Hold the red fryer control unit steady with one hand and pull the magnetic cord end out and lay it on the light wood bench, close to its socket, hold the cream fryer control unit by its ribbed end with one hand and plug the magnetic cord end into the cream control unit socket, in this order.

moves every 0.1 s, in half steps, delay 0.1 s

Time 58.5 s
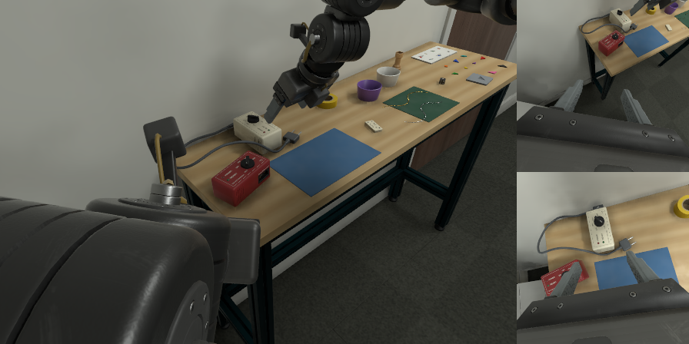C539 R508592412466583545579500561082e586531405 L481575316496568573599510496070e479524204

R506488493503500501500
hold
R501498497
hold
hold
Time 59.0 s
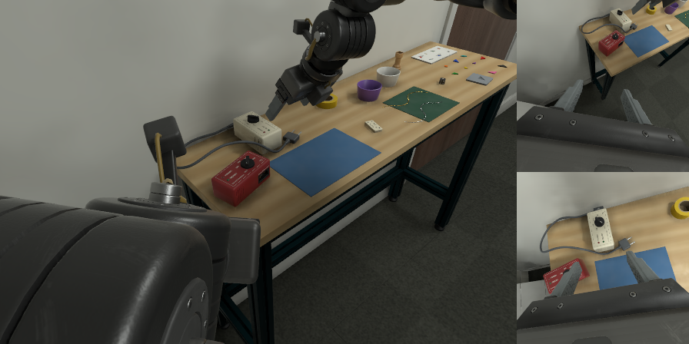C539 R509590411465582546579500561082e587529405 L481575316496568573599510497070e479524204

hold
hold
hold
hold
hold
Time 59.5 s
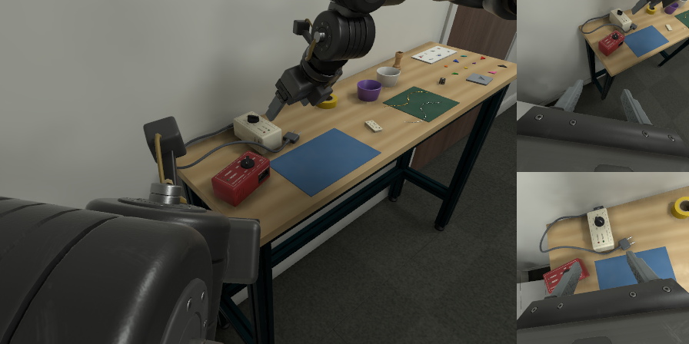C539 R509590411465582546579500561082e587529405 L481575316496568573599510496070e479524204

hold
hold
hold
hold
hold
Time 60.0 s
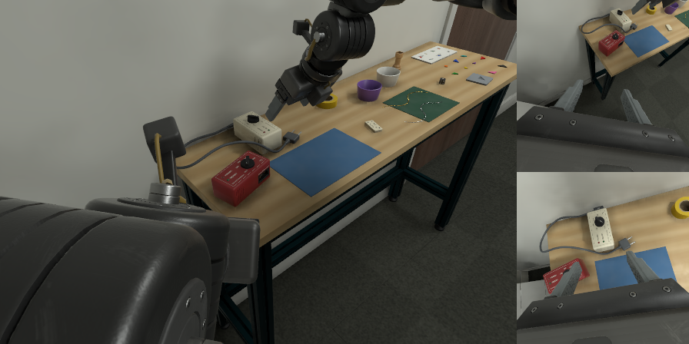C539 R509591411465582546579500561082e587529405 L481575316496568573599510496070e479524204

done
